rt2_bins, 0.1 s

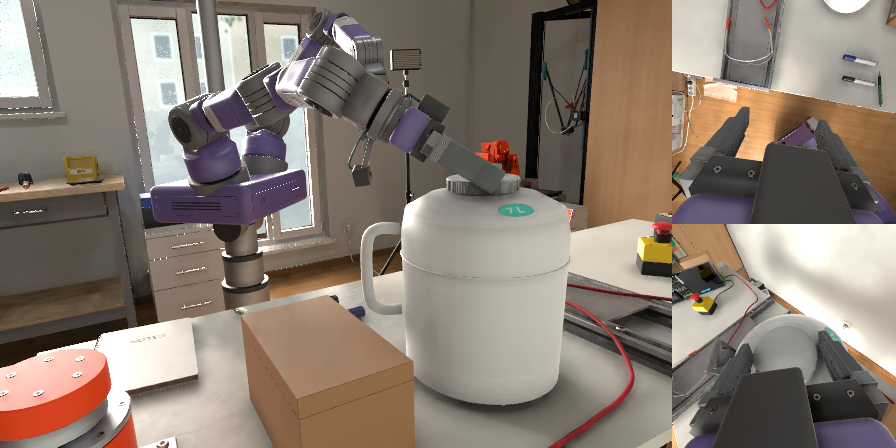R 699 -524 1063, 83 13 -54, 15 -99 0, 94. L 478 -94 1081, 24 -24 -94, -70 -71 0, 94. Camera 711 -1111 1134, -33 92 -22, 94 33 -5

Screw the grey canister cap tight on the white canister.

0 128 128 128 128 128 128 52 128 128 128 128 128 128 0
